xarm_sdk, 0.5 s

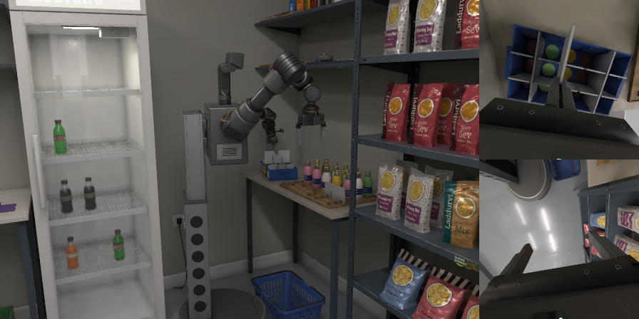R 398 -289 1203, -1 0 -100, 96 28 -1, 110. L 490 775 960, 26 0 -97, 0 -100 0, 3. Base. Camera -184 -2096 1499, 14 97 -20, 99 -15 -2
right.set_servo_cartesian([398.1, -289.3, 1203.1, -179.7, -0.2, 106.2])
right.set_gripper_position(850)
left.set_servo_cartesian([490.1, 775.4, 959.9, -179.9, -14.9, -0.3])
left.set_gripper_position(22)
base.move(0.0, 0.0, 0.0)

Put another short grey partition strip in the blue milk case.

left.set_servo_cartesian([490.3, 775.2, 898.0, -179.8, -15.0, -0.4])
left.set_gripper_position(1)
